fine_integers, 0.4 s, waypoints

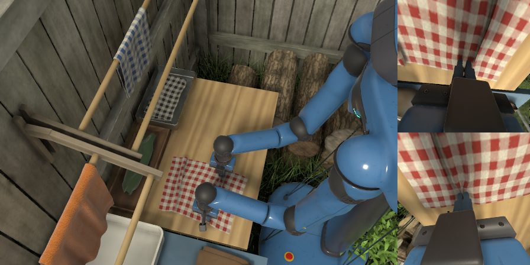R 461 35 15, 1 0 -100, 100 -6 1, 2. L 472 231 14, 1 0 -100, -100 6 -1, 8. Base. Camera 300 699 1423, 19 -50 -85, -96 -28 -5
46110,3541,1458,22799,21528,171,243,47205,23099,1393,-21540,22772,-66,794,0,0,0

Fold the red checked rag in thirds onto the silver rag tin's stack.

46901,3547,4423,22042,21109,1184,189,48013,23148,4303,-21320,21972,-1260,0,8,-8,0
